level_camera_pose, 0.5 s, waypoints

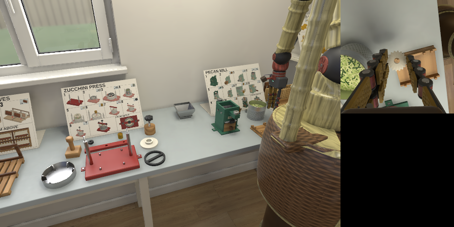R 565 563 1072, 2 100 -6, 10 -6 -99, 31. Base. Camera 690, -2 48 88, 100 4 0
R641641518502600494510494401031 B500500500

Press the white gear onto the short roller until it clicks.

R630622519458589482520490403022
